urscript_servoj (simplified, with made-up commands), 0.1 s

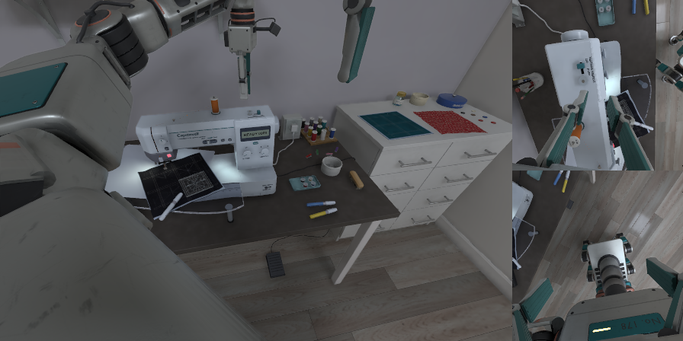R joints 137 4 -83 82 -91 131 -141, 341 33 589, 0 0 -100, 0 -100 0, 144. L joints 111 47 -95 61 -132 133 83, 628 487 407, 1 0 -100, -88 -47 -1, 34. Torso joints 316. Camera 109 51 661, 60 45 -66, 60 -80 0
right: servoj([2.3884, 0.0780, -1.4491, 1.4332, -1.5953, 2.2786, -2.4574])
right: rq_move(0)
left: servoj([1.9396, 0.8231, -1.6633, 1.0615, -2.2988, 2.3194, 1.4452])
left: rq_move(194)
set_torso([0.316])

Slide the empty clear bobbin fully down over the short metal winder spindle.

left: servoj([1.9907, 0.8587, -1.6792, 1.1477, -2.3029, 2.3784, 1.4602])
